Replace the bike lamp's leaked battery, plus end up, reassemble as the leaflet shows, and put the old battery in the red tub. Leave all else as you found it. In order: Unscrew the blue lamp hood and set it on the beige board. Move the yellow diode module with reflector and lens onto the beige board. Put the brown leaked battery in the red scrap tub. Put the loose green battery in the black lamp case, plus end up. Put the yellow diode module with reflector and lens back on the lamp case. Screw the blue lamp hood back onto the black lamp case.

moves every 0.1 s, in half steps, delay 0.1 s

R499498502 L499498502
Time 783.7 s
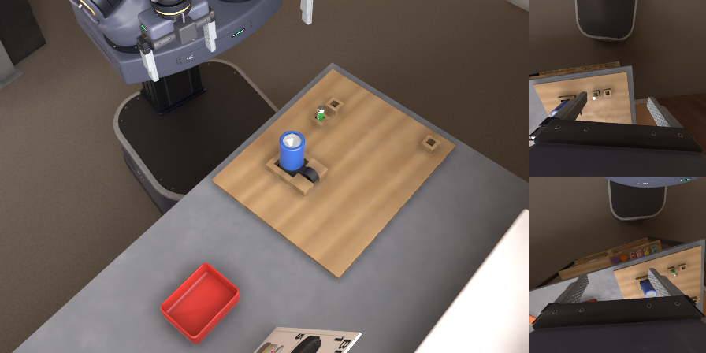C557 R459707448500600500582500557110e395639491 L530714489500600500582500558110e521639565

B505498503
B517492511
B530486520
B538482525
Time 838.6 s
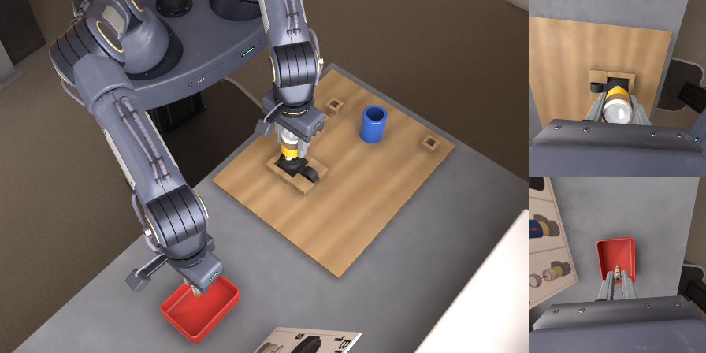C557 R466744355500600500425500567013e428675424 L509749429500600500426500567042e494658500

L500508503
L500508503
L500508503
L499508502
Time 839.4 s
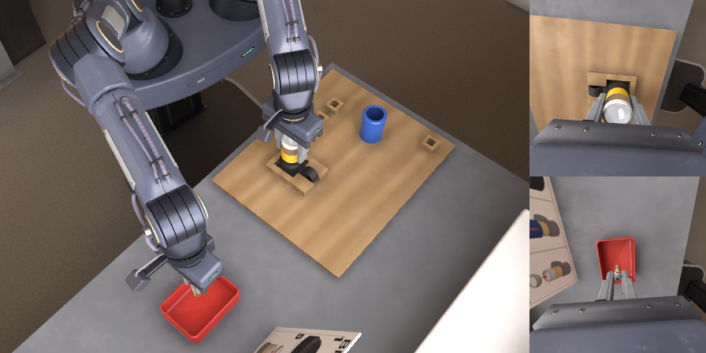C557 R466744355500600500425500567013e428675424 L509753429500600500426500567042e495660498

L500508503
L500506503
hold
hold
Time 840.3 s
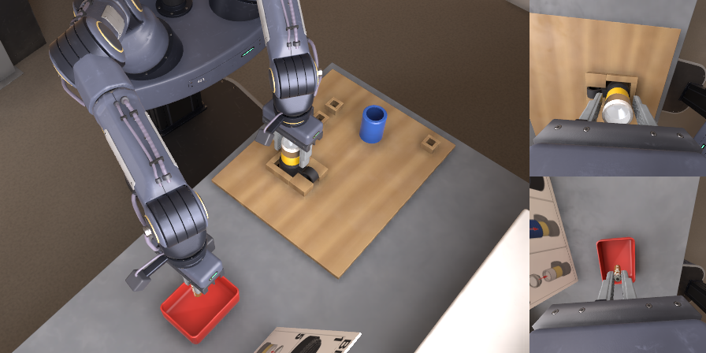C557 R466744355500600500425500567013e428675424 L509756429500600500426500567058e495661497

L500476503
L500452503
L500430503
L502420504500498500510
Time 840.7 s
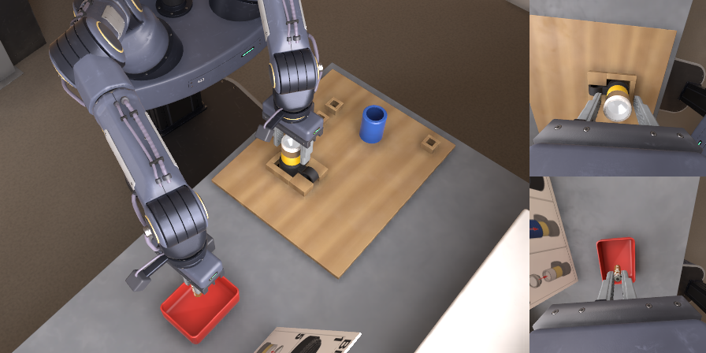C557 R466744355500600500425500567013e428675424 L509749429500600500426500567058e495658500

L515432510500494500500
L533454517500488500500
L558480530500480500500
L581496541500472500500
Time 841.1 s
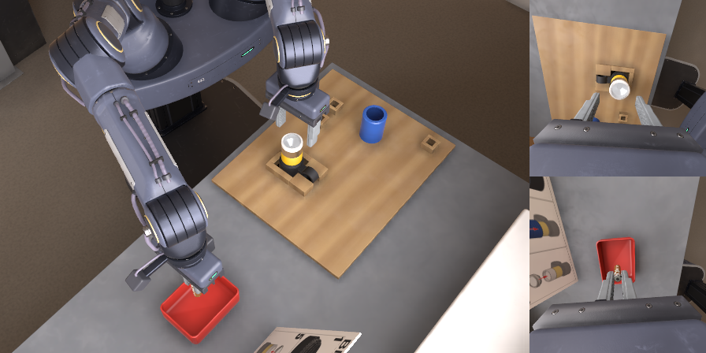C557 R466744355500600500425500567013e428675424 L513737431500600500422500562068e497654505

L599504550500466500500
L606506554500464500500
L610506555500464500500
L601506550500466500500
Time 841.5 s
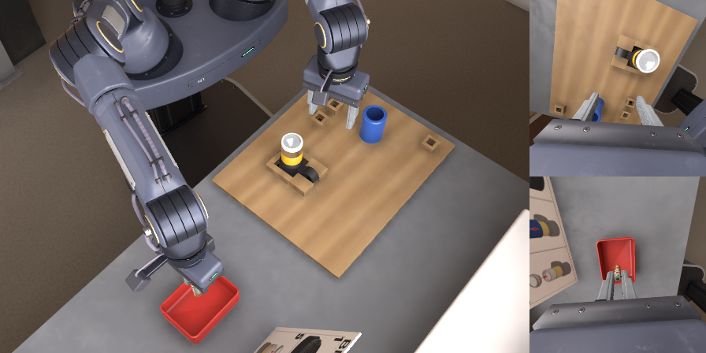C557 R466744355500600500425500567013e428675424 L534738441500600500409500541068e505651509

L588508544500470500500
L567516535500476500500
L543526523498484499500
L521532512
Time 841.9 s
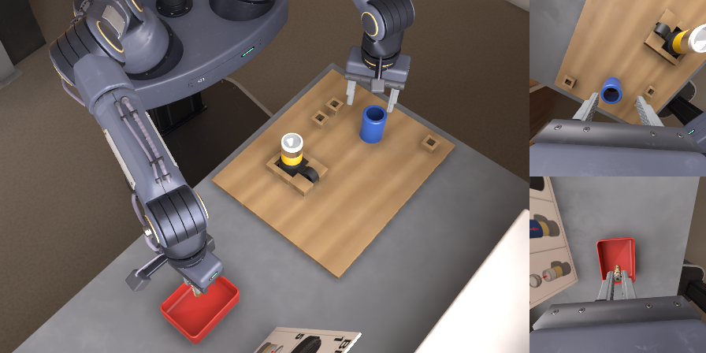C557 R466744355500600500425500567013e428675424 L551741449500600500403500522068e511652510

L506520505
L502508504500500500500
hold
hold
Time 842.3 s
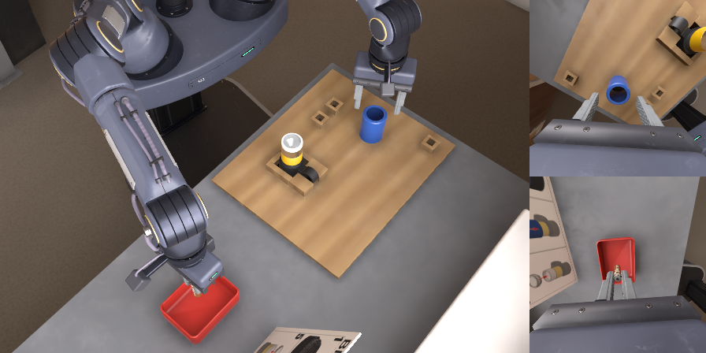C557 R466744355500600500425500567013e428675424 L552745450500600500402500521068e512653509

hold
L499512502
L497526503
L499540504
L500544503
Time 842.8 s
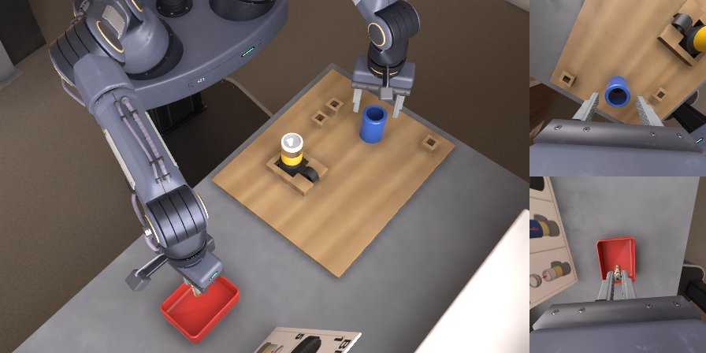C557 R466744355500600500425500567013e428675424 L552750450500600500402500521068e512654507

L500538503
L499526502
L499512502
L500504503
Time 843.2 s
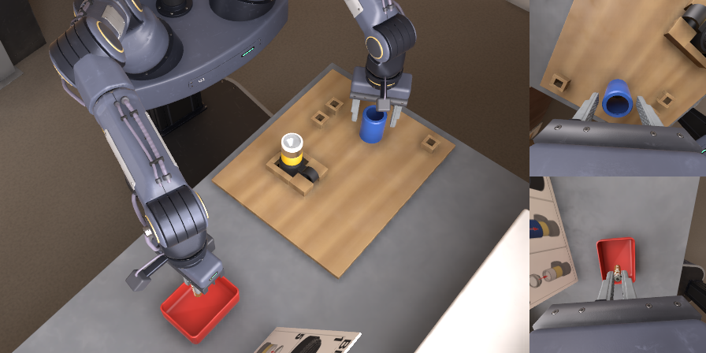C557 R466744355500600500425500567013e428675424 L552756450500600500402500521068e513656505

hold
L500498503500500500472
hold
hold
hold
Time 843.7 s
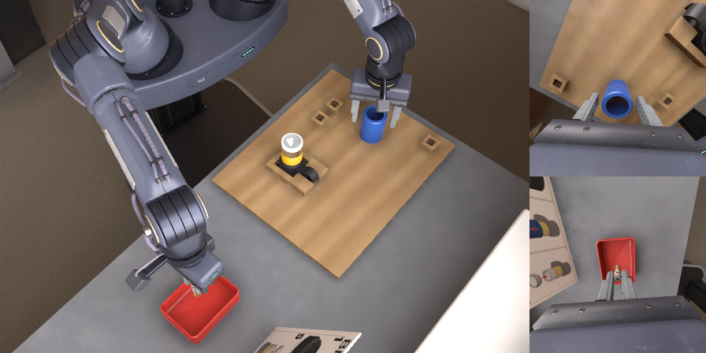C557 R466744355500600500425500567013e428675424 L552756450500600500402500521060e513656505

hold
hold
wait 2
L500478503
L500454503
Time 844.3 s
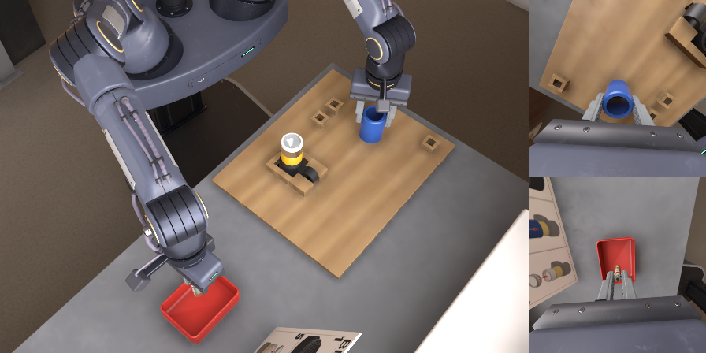C557 R466744355500600500425500567013e428675424 L552756450500600500402500521049e513656505

L499420502
L496400499
L481394492500496500500
L462404484500492500500
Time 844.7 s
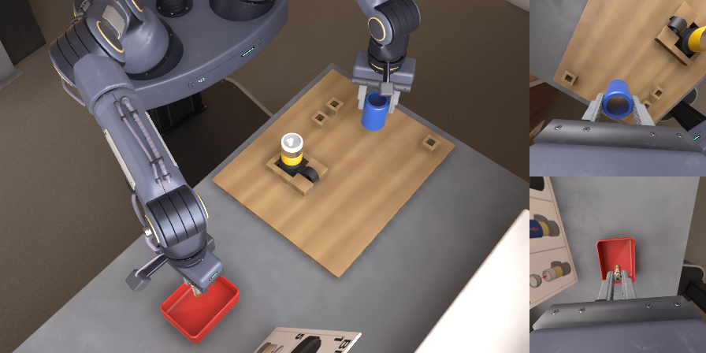C557 R466744355500600500425500567013e428675424 L551739449500600499402500521049e510650511

L433434471500486500500
L412462462500482500500
L399484456502480501500
L396494453502480501500
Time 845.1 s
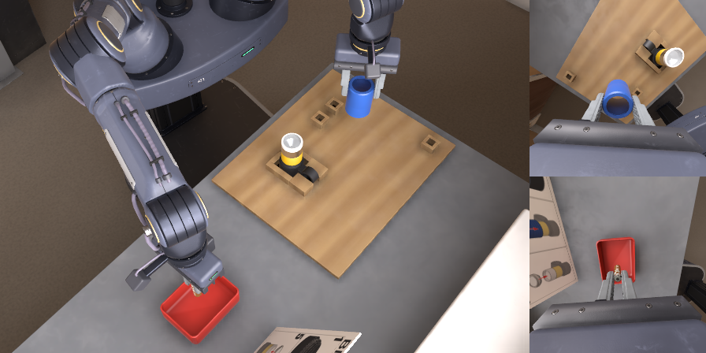C557 R466744355500600500425500567013e428675424 L537727442500600500401500510049e501649511

L396498450500480500500
L400500454498480499500
L418504464499484502500
L438508475499488502500
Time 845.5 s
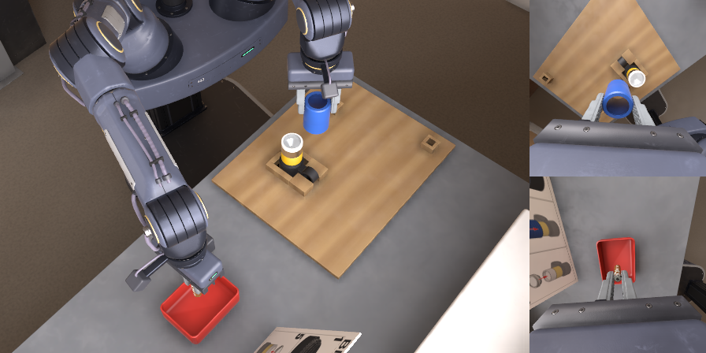C557 R466744355500600500425500567013e428675424 L516727432501600500400501496049e491653505

L465518486499492502500
L484524494
L496520499
hold
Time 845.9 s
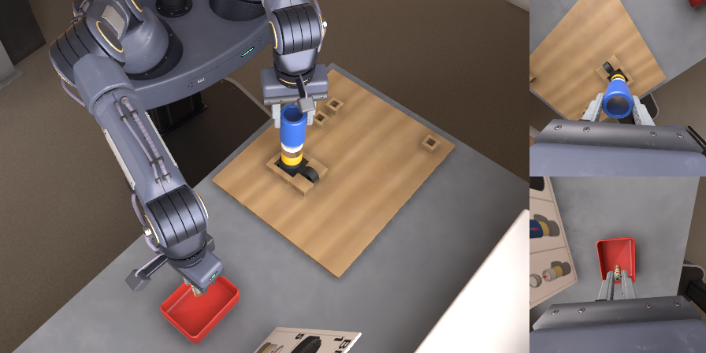C557 R466744355500600500425500567013e428675424 L509731429500600500400500491049e488655503

hold
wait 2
L501500506
L501502506
L501504506
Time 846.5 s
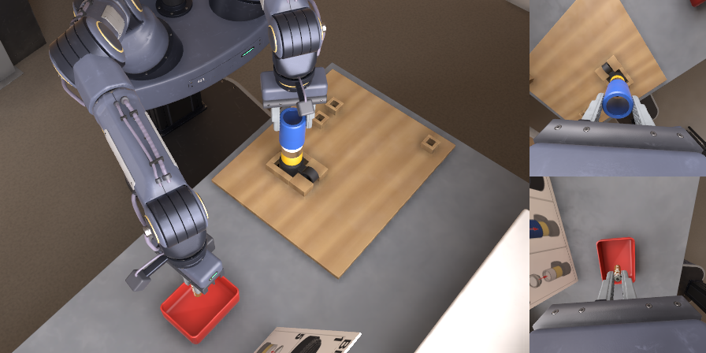C557 R466744355500600500425500567013e428675424 L509731429500600500400500491049e488655504

L500506503
L500508503
L500508503
L500506503
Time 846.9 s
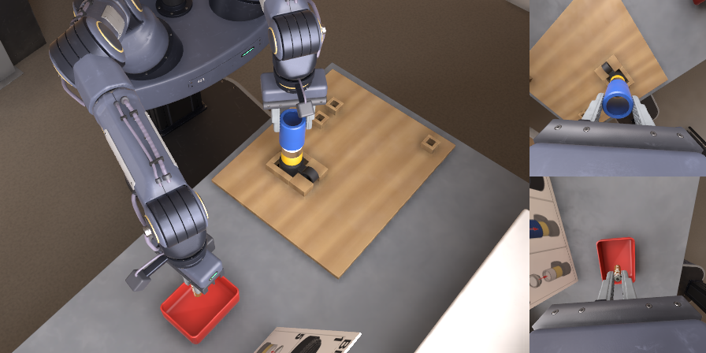C557 R466744355500600500425500567013e428675424 L509733430500600500400500491049e488655503

L500506503
L500506503
hold
hold
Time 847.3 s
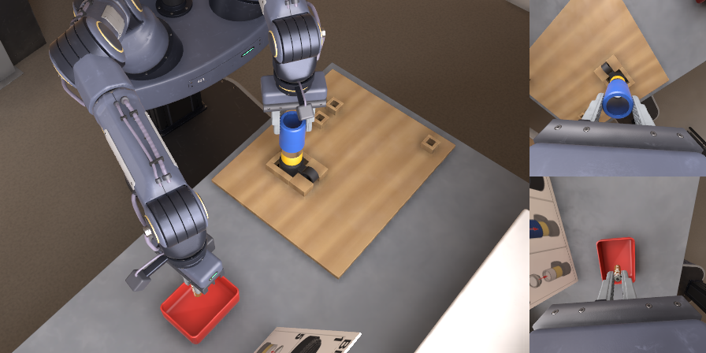C557 R466744355500600500425500567013e428675424 L509735430500600500400500491049e488655503

hold
L500518503
L500538503
L500550503
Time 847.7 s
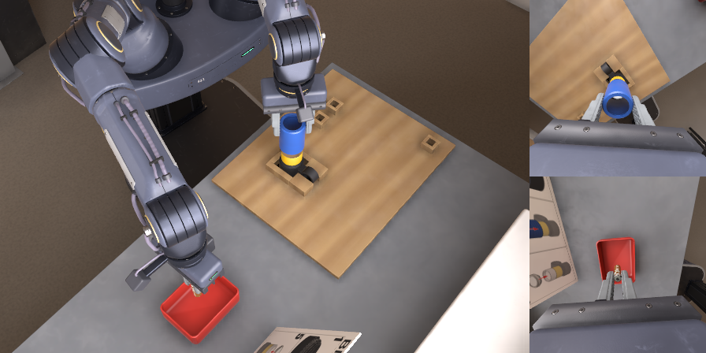C557 R466744355500600500425500567013e428675424 L509739430500600500400500491049e488656502

L502548501
L500538503
L500524503
L499510502
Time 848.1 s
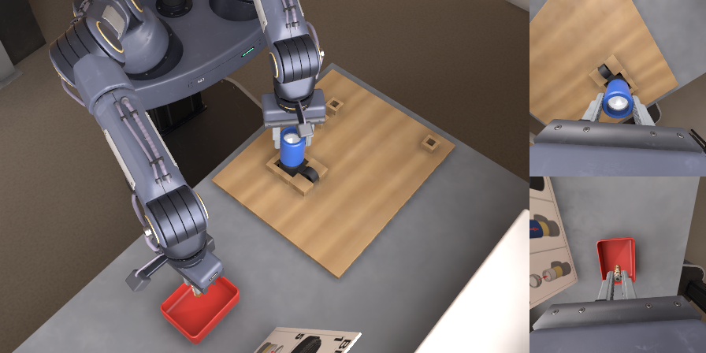C557 R466744355500600500425500567013e428675424 L509747430500600500400500491049e488659500

hold
hold
hold
L500502503500544500500
L500502503500590500500
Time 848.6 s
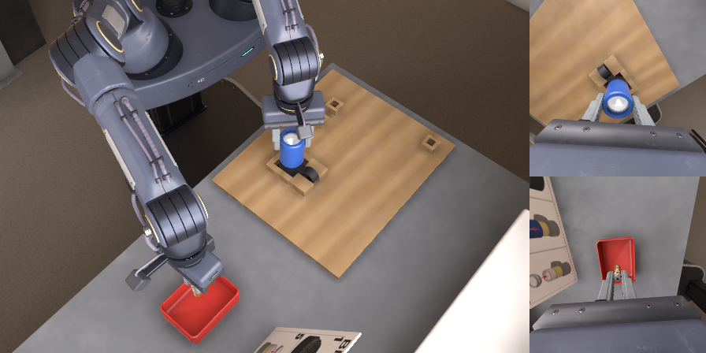C557 R466744355500600500425500567013e428675424 L509747429500600500400500494049e488659499

L500502503500610500500
L500502503500612500500
L500502503499612502500
L499502504499614502500
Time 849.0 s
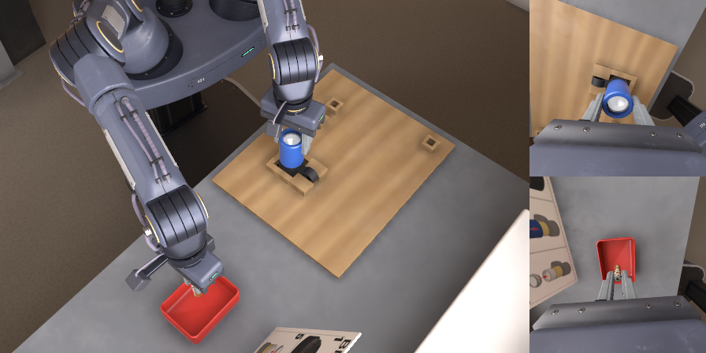C557 R466744355500600500425500567013e428675424 L509747429501600500425500566049e496657501

L499502504500612500500
L499502504500612500500
L499502504502614501500
L499502504502612501500
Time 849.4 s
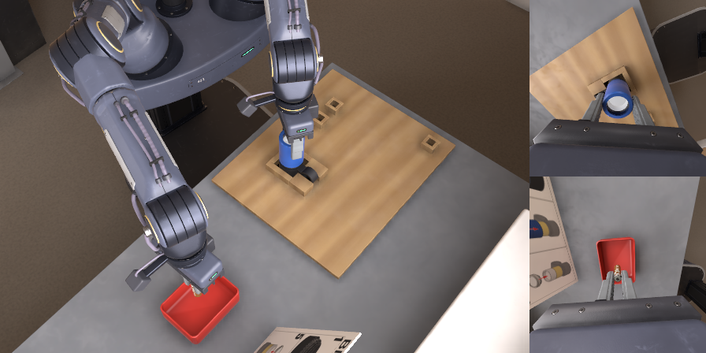C557 R466744355500600500425500567013e428675424 L509747429501600499494501600049e503657502

L499502504502616501500
L499502504502612501500
L499502504502612501500
L499502504503614500500
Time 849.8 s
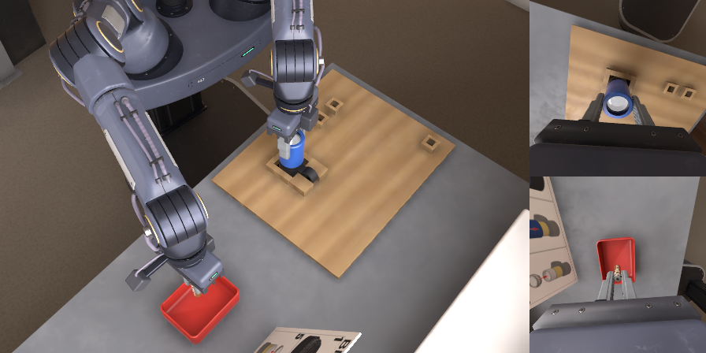C557 R466744355500600500425500567013e428675424 L509747429500600499568500573049e510658502

L499502507501616498500
L499502507500612500500
L501502506502614501500
L501502506503614500500
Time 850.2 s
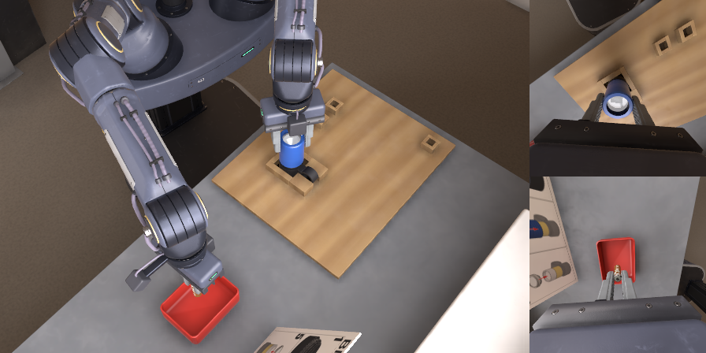C557 R466744355500600500425500567013e428675424 L509747429500600498600500501049e516659503

L501502506503614500500
L501502506501614498500
L501502506501612498500
L502502504501612498500
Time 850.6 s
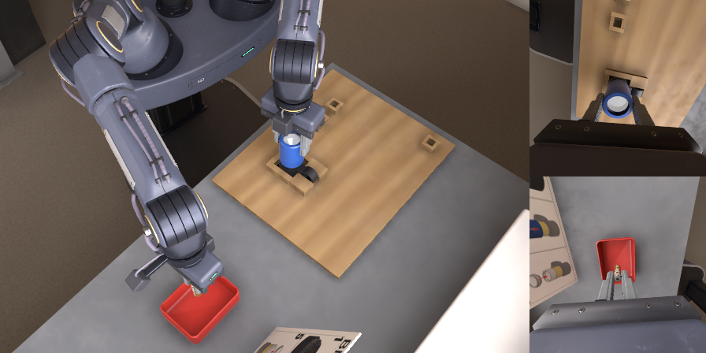C557 R466744355500600500425500567013e428675424 L509747429500600499569499428049e522662503

L502502504501612498500
L502502504500612500500
L502502504500612500500
L502502504500612500500
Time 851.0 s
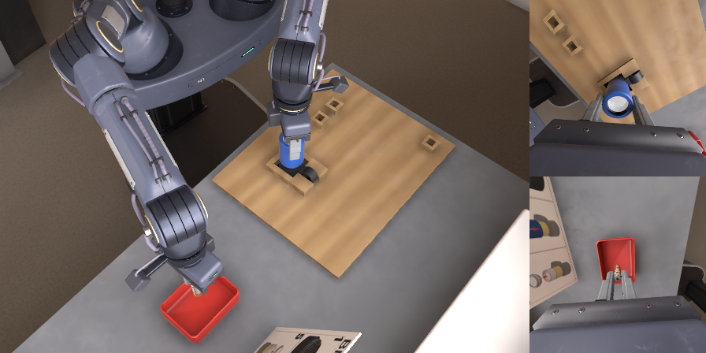C557 R466744355500600500425500567013e428675424 L509748429500600500497500400049e527665502

L502502504500614500500
L502502504500614500500
L500502503500612500500
L502502501500612500500
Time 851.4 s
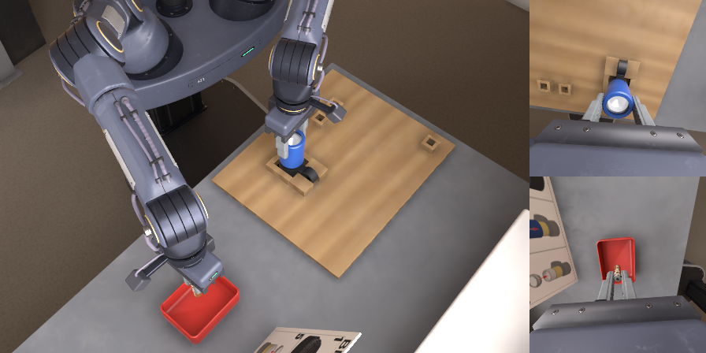C557 R466744355500600500425500567013e428675424 L509748430500600500426500433049e532669502

L502502501500616500500
L500502503500606500514
L500502503500568500511
hold
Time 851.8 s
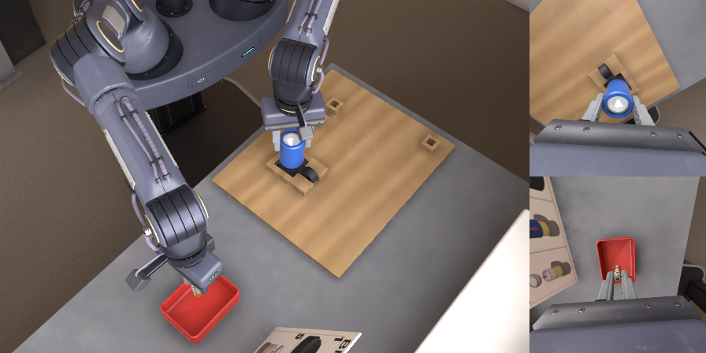C557 R466744355500600500425500567013e428675424 L509748430500600500400500503049e535672501

L500502503499506502500
hold
hold
L500498503500492500500
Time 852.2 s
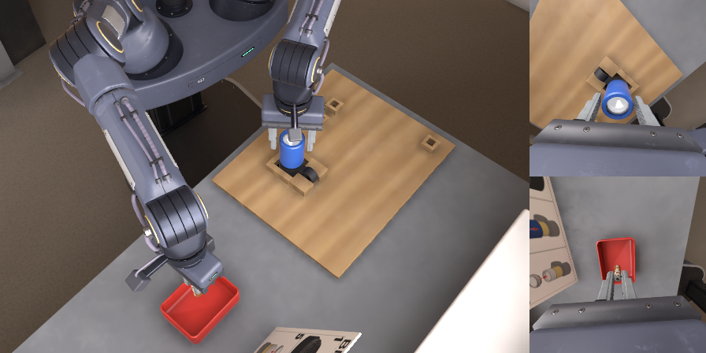C557 R466744355500600500425500567013e428675424 L509748430500600500400500509060e536673502

L500498503500454500500
L500498503500414500500
L500498503498394499500
L499498502498388499500
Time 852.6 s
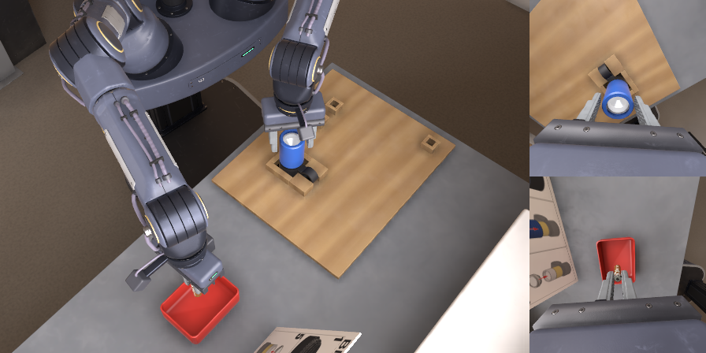C557 R466744355500600500425500567013e428675424 L509748430500600500405500469060e533670502

L500498503500386500500
L502498501500388500500
L502498501500386500500
L499498502500390500500
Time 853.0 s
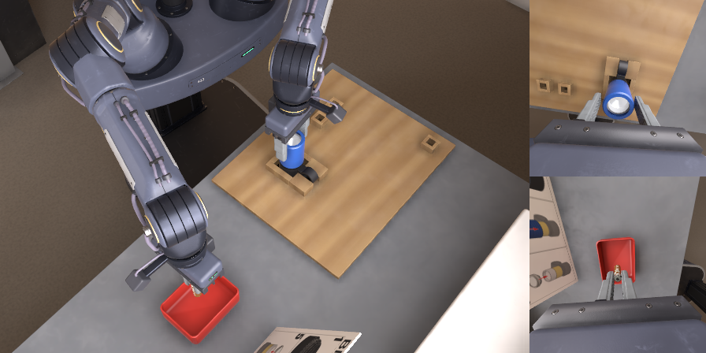C557 R466744355500600500425500567013e428675424 L509748429500600500458500409060e528666502

L500498503499390502500
L500498503500388500500
L500498503500388500500
L500498503500390500500
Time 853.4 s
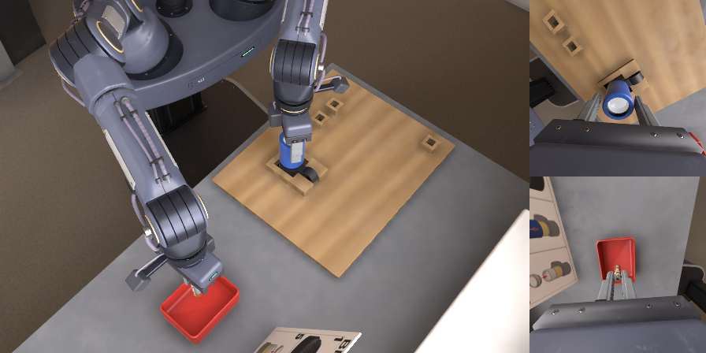C557 R466744355500600500425500567013e428675424 L509748429500600500536500407060e522663502

L502498504500388500500
L500498503500388500500
L499498502500390500500
L500498503500390500500
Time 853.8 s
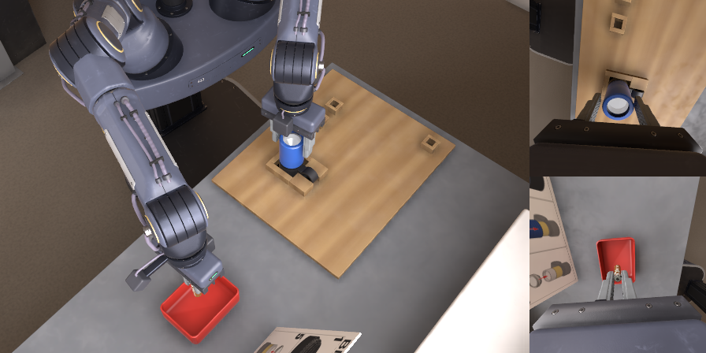C557 R466744355500600500425500567013e428675424 L509748429500600500592500461060e517660502

L500498503500386500500
L500500503500388500500
L500500503498386499500
L500498503498388499500
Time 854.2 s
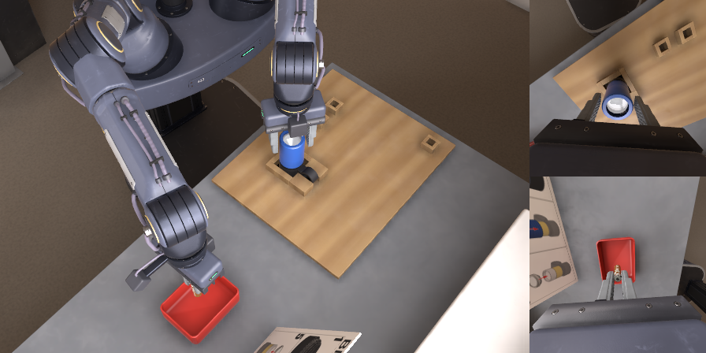C557 R466744355500600500425500567013e428675424 L509748429500600500592500540060e510658502

L500498503500390500500
L500498503499388502500
L500498503499388502500
L500498503500388500500
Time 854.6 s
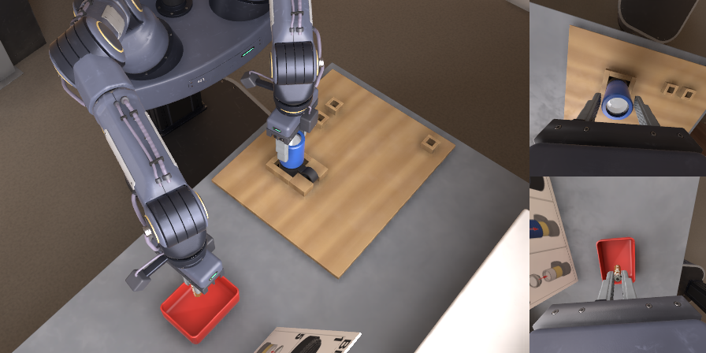C557 R466744355500600500425500567013e428675424 L509748430500600500534500594060e503657502

L499500502500390500500
L499500502500388500500
L500498503500388500500
L500498503500388500500
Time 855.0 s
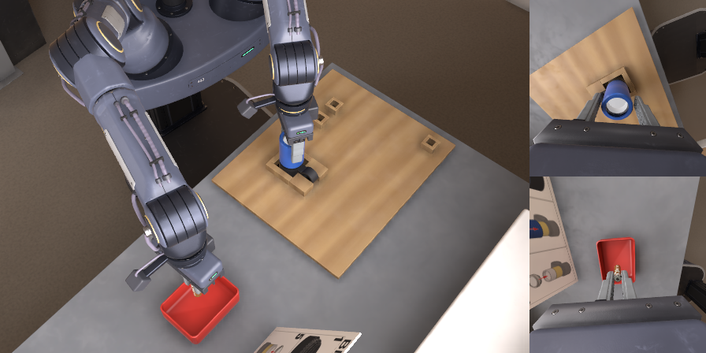C557 R466744355500600500425500567013e428675424 L509748429500600500456500590060e496658500

L500498503500390500500
L500500503500388500500
L500498503498390499500
L500500503498396499500
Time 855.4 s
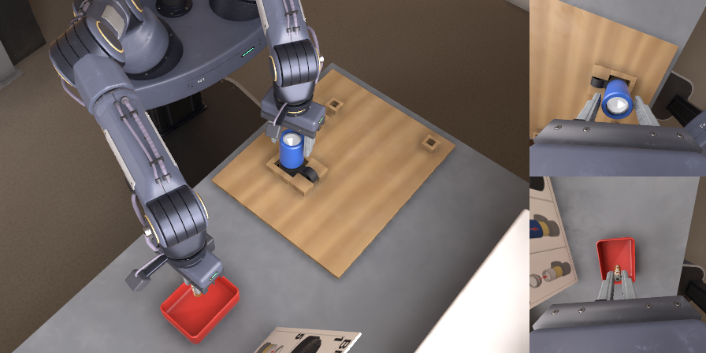C557 R466744355500600500425500567013e428675424 L509748429500600500405500531060e489659499

L500498503500434500500
L500498503500474500500
hold
L500498503500500500482
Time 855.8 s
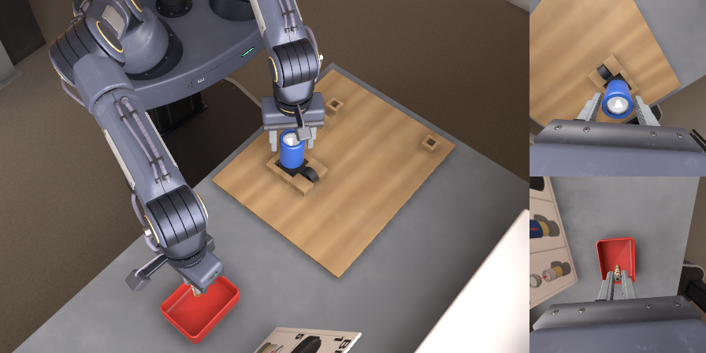C557 R466744355500600500425500567013e428675424 L509748429500600500400500491060e486660499

hold
hold
hold
hold
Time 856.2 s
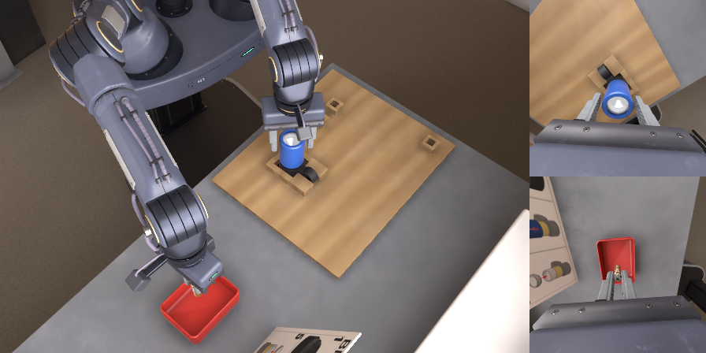C557 R466744355500600500425500567013e428675424 L509748429500600500400500491056e486660499

hold
hold
hold
L500500503500544500490
L500500503500590500500
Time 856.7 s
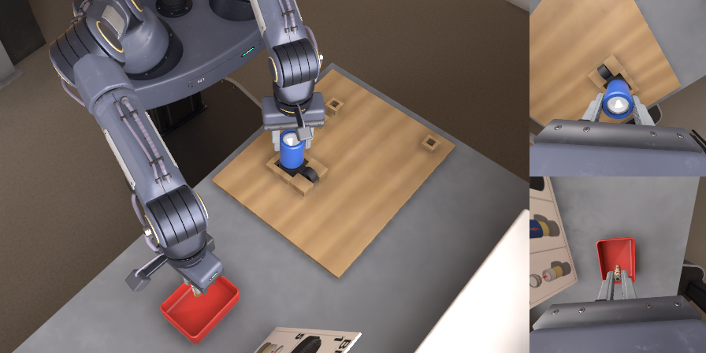C557 R466744355500600500425500567013e428675424 L509748429500600500400500501049e487660499

L500500503500612500500
L500500503499612502500
L500500503500614500500
L499500502500610500500
